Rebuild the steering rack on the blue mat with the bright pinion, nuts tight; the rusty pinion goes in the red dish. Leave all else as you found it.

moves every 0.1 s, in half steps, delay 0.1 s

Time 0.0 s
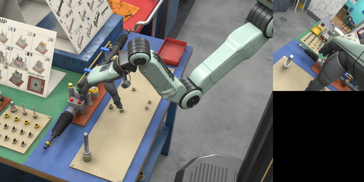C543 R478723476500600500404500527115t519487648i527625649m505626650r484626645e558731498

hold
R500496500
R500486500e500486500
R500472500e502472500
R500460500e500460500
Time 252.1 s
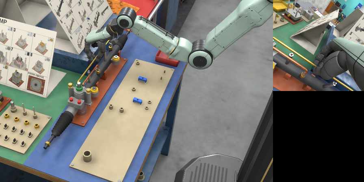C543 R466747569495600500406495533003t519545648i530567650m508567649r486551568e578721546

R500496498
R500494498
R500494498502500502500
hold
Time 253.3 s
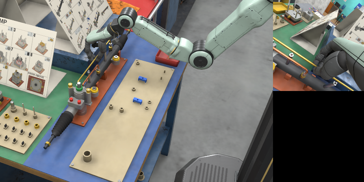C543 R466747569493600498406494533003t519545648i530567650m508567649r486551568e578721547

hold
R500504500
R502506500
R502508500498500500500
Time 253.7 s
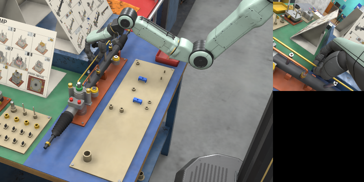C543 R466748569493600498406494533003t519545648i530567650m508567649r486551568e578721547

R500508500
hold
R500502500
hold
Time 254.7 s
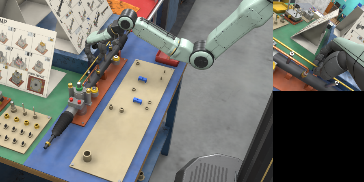C543 R466750569493600497406495533005t519544649i530568650m508567649r486551568e579722547

hold
Rt500495500i500505500m500505500r500500501
R500496500i500505500m500506500r500498505
R500484500t501495500r500499506
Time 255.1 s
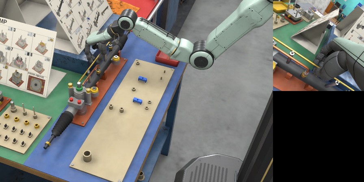C543 R466750569493600497406495533011t519541649i530571650m508571649r486551568e579722547

R500470500r500499506
R500466500r500499506
R500472500r500499505
R500484500r500499504
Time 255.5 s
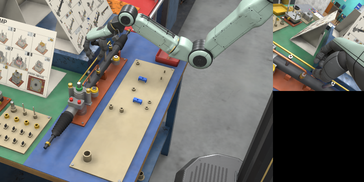C543 R466744569493600497406494533018t520538649i530574650m508575650r487549576e578721547

hold
hold
Ri500501500r500500501
Rt500495501i500508502m499496497
Rt499480503i497524503m498483483
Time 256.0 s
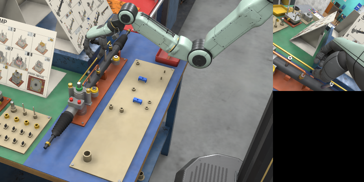C543 R466743569493600497406495533018t520537649i530575650m508575649r487549580e577721547

Rt500462502i494539501m499476461
Rt500458498i490539497m500486452
Rt500468496i493527495m501495460
Rt500484496i495513496m501501479
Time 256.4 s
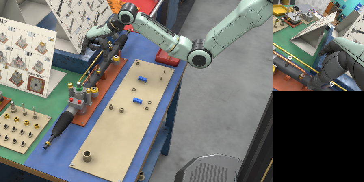C543 R466743569493600497406495533068t519497650i523618651m507552604r487549580e577721547

Rm501500491
Ri499503499
R504498498t500502501i499497501m500500499
R525498483500500498500t500506501i499493501
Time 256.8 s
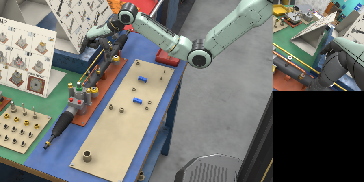C543 R466743569493600497406495533082t519488648i520624649m508553589r487549580e577721547

R548498465502502498500t500510501i499490501
R571500450502502498500t500511500i500490500
R583502442502502496500i500490500
R587510439t500506499i500490500
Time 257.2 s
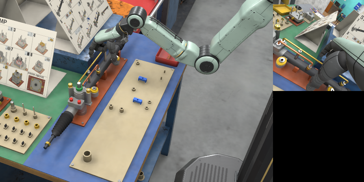C543 R478742561494600498406495534064t519499651i519612650m508553590r487549580e585725543

R587518441500502494500t500504499i500489500
R585530443t500507500i500489500
R581538444502500494500t500509500i500489500
R579548446t500510500i500495500
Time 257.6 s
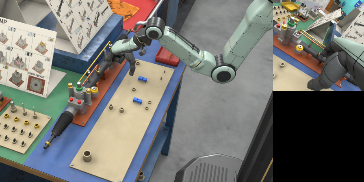C543 R496747548497600499406497535050t519506649i519598650m508553590r487549580e601732537

R573558448502502496500t500510500i500495500
R564572455500502496500t500510500i500496500
R550580465t500499500i500498500
R531576478500500498500t501503499i501493499m500500498r500500498
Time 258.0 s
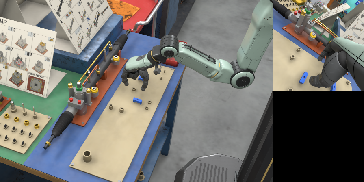C543 R511761537499600500407499536035t519518649i519592650m508553590r487549580e620735534

R513562489500500498500t500501500i500498500m500500501r500499500
R504534496t500505500m500500501
R502512500t500501500i500501500m500500501r500500501
Rt500505499i500495499m500500499r500501499
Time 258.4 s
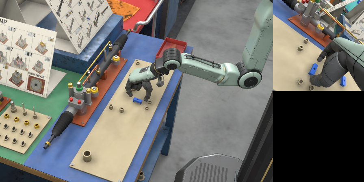C543 R515772535500600500407500536033t519519649i520590650m508552590r487548580e627736535

Rt500501500i500501500m500501500r500501500
Rt500502500i500499500m500501500
Ri500503500m500500501
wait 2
R500518500
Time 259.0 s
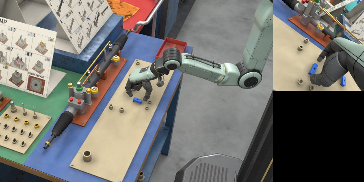C543 R515772535500600500407500536030t519522648i520590650m508553590r487549580e628736535

R500536500
R500528500
hold
hold
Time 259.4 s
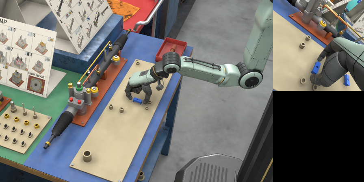C543 R515777535500600500407500536030t519522648i520590649m508552590r487549580e628736535

hold
Rt500503500i500498500
Rt500505500i500494500
Ri500491500
Rt500504500i500497500
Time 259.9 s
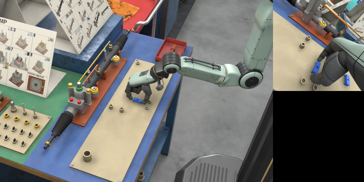C543 R515777535500600500407500536025t520525648i520587650m508552590r487549580e628736535

Rt500503500i500497500
Rt500501500
Rt501508499i501491499m500500497r500500498
Rt501514497i502485497m500499496r500500496
R500490500t501517496i502484496
R500470500t501518496i502483496m500500496r500500497
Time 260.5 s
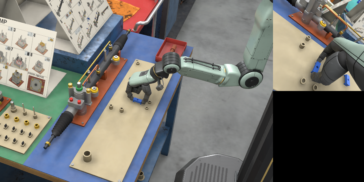C543 R515777535500600500407500536020t520528649i520582650m508552587r487549578e628736535

R500464500m500500496r500500497
Rm500500496r500500497
R500496500m500500496r500500497
Rm500500496r500501497
